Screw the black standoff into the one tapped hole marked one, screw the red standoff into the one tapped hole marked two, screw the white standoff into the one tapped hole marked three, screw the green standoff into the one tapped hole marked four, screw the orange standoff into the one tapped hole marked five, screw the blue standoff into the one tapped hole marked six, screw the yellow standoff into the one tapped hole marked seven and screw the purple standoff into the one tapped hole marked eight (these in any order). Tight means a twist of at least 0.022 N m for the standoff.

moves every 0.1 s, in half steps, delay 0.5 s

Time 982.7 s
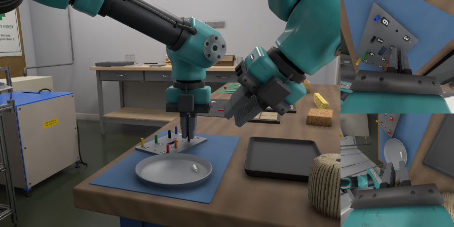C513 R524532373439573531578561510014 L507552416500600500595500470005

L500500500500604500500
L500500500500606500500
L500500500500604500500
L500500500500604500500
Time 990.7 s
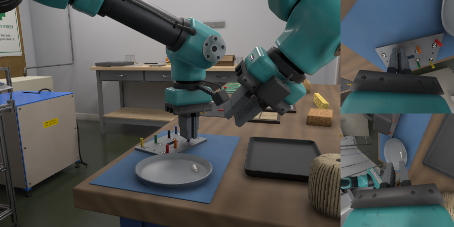C513 R524532373439573531578561510014 L507552415500600500406500465004

L500500500500560500500
L500500500500532500500
L500500500500512500500
hold
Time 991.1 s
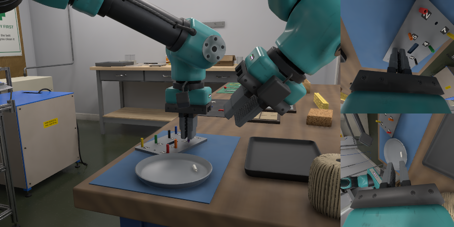C513 R524532373439573531578561510014 L507552416500600501406500533004

hold
L500500500500480500510
L500500500500456500508
L500500500500430500500
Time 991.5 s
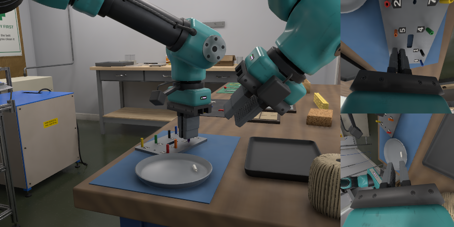C513 R524532373439573531578561510014 L507552416500600500438499578004

L500500500500408500500
L500500500502396499500
L500500500502396499500
L500498500500394500500
